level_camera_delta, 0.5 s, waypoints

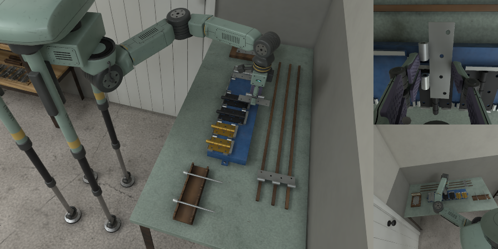R 272 788 858, 2 100 6, -30 6 -95, 46. Base. Camera 869, 0 75 67, 100 0 0

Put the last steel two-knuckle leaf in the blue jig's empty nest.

R469513590500500501490 B500500500
